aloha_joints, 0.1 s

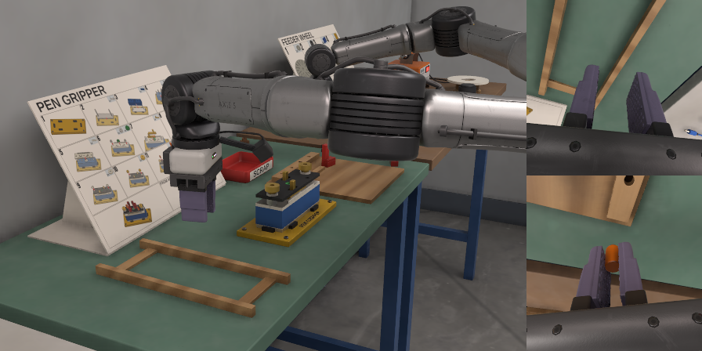R joints 105 67 -119 80 98 -76 93, 530 -540 80, 0 0 -100, 99 13 0, 12. L joints 99 28 -104 71 101 -84 39, 644 187 138, 0 0 -100, 5 100 0, 31. Torso joints 286. Base. Camera 379 1118 518, 16 -93 -32, -99 -17 0
[1.732, 0.481, -1.816, 1.242, 1.761, -1.459, 0.682, 0.33, 1.830, 1.165, -2.068, 1.393, 1.716, -1.335, 1.632, 0.13, 0.286, 0.000, 0.000, 0.000]

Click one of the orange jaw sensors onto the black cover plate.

[1.735, 0.482, -1.816, 1.241, 1.762, -1.462, 0.681, 0.33, 1.885, 1.123, -2.100, 1.482, 1.727, -1.342, 1.737, 0.08, 0.284, 0.000, 0.000, 0.000]
